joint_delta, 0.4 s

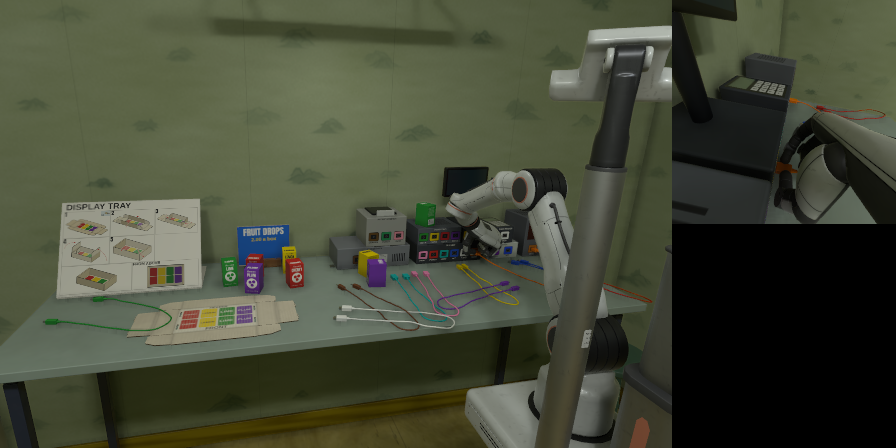R joints 3 33 82 -67 65 112, 781 -184 849, 43 -6 -90, -15 -99 -1, 2, tips 20 50 153, 28 82 158, 9 64 88, -15 62 79, -31 60 72. Torso joints 344. Base. Camera -563 670 1391, 94 -21 -27, -21 -98 1

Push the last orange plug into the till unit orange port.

R498506486501505486505t501496500i498503500m500500499r500500500l501500500 B500500500
